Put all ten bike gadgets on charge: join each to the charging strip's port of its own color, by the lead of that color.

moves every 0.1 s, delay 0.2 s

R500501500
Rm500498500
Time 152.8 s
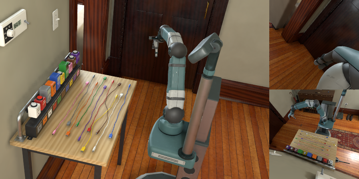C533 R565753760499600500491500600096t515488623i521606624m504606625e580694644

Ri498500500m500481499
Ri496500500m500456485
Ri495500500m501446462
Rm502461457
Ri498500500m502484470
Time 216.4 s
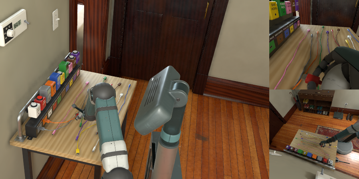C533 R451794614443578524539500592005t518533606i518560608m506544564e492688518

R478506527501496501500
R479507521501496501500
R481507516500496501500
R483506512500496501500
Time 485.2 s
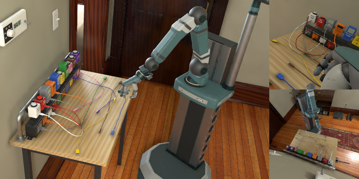C533 R516762624498593462400500506011t518529606i518566607m506543575e597650665

B515499414
B514499418
B514499421
B513499423
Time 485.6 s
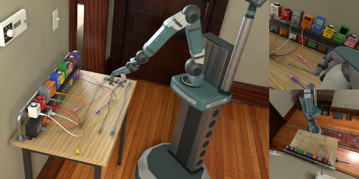C533 R500762650489593464405500531011t518529606i518566607m506543575e589650670

B513499427
R499501494 B512499431
B513499433
B511499439
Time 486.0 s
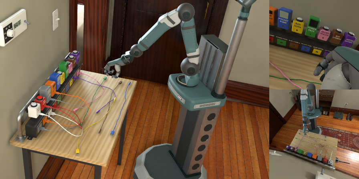C533 R490762676481593467414500550011t518529606i518566607m506543575e583650676

B509499447
B508499453
B508499457
B507499462
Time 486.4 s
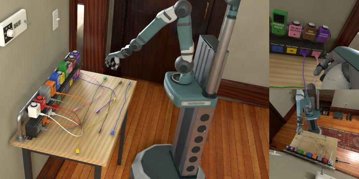C533 R489761698476592470423500563011t518529606i518566607m506543575e583648680

R495499478 B505500469
B504500475
B503500481
B502500486
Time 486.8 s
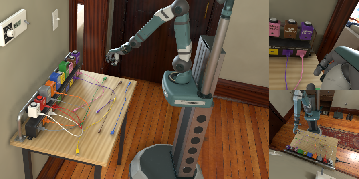C533 R489762714472592474431500573011t518529606i518566607m506543575e580648683

R492501480
hold
hold
hold
